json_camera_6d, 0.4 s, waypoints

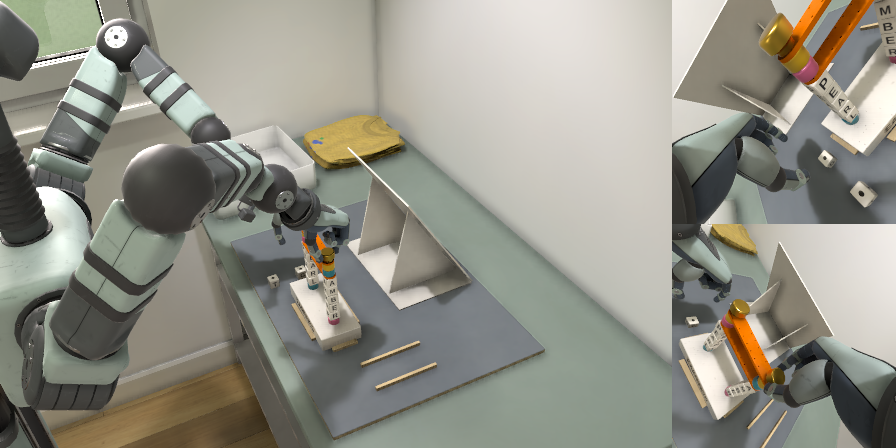R -15 47 1091, 6 81 58, 75 -42 51, 11, tips 13 23 105, 12 56 106, 6 37 57, -8 35 51. L -77 25 1295, 7 80 59, -96 21 -18, 31, tips 13 -10 104, 13 -69 105, 6 -36 62, -8 -34 55. Base. Camera 1629, -7 -81 -58
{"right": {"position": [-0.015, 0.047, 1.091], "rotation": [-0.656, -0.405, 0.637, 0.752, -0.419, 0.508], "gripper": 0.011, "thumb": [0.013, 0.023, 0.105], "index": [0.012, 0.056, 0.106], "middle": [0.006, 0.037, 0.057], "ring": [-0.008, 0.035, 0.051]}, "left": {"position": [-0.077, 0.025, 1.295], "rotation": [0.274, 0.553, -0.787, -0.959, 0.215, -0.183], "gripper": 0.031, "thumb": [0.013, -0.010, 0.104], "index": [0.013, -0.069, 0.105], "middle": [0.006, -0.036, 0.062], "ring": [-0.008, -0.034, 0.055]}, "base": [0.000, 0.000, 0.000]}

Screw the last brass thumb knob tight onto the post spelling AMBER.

{"right": {"position": [-0.014, 0.047, 1.092], "rotation": [0.162, -0.585, 0.795, 0.985, 0.046, -0.167], "gripper": 0.000, "thumb": [0.013, 0.029, 0.103], "index": [0.013, 0.050, 0.104], "middle": [0.006, 0.037, 0.057], "ring": [-0.008, 0.034, 0.052]}, "left": {"position": [-0.077, 0.024, 1.296], "rotation": [0.274, 0.553, -0.786, -0.959, 0.215, -0.183], "gripper": 0.030, "thumb": [0.013, -0.009, 0.104], "index": [0.013, -0.069, 0.105], "middle": [0.006, -0.036, 0.062], "ring": [-0.008, -0.034, 0.055]}, "base": [0.000, 0.000, 0.000]}
